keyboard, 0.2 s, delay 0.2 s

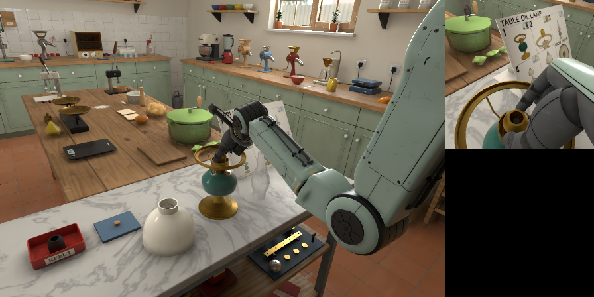R 13 400 827, -45 86 22, 44 1 90, 21, tips 20 28 149, 20 82 150, 8 54 76, -13 51 67. Camera 614, 2 41 91, 100 -4 0

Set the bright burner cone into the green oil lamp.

> d1 r21 z3 thumb 1 -1 0 index 0 1 0
